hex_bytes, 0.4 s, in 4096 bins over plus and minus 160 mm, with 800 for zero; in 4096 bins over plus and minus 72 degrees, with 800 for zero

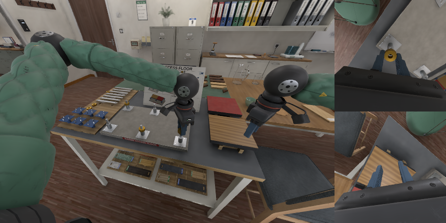R 334 331 309, 0 100 0, -83 0 -55, 42. L 64 368 355, 0 100 -1, -24 1 97, 30. Base. Camera 454, 0 60 80, 100 0 0

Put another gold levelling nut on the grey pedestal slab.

8008008008008008009E97F08128537F37FE800D06800800800
